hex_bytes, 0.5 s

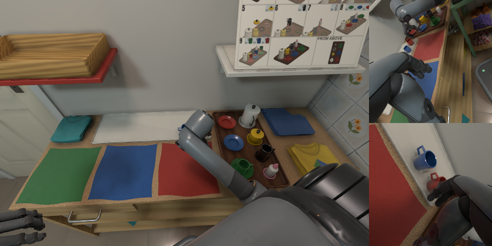R 91 573 404, 39 91 -12, -18 20 96, 74, tips 16 1 124, 28 92 125, 6 92 125, -13 40 66. L -370 422 21, 0 100 0, -79 0 -61, 96, tips 17 13 122, 29 -106 123, 6 -107 125, -18 -107 121. Base. Head -28 48. Camera 659, 0 74 67, 100 0 0

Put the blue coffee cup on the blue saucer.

9E89CC6B979280F3983A0800800800800800800800800800800800800800800800800800800000800800800800800800800800800800800800800800800800800
